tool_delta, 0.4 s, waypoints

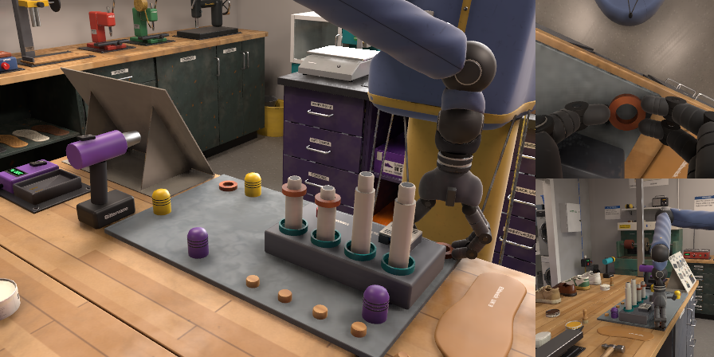R 341 534 884, 1 100 0, 96 -1 -29, 35, tips 0 -29 158, 15 28 160, -15 28 160. Base. Camera 1428, 0 39 92, 100 0 0

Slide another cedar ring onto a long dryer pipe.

R500501424500500500485t500514494i500489496m500488495 B500500500
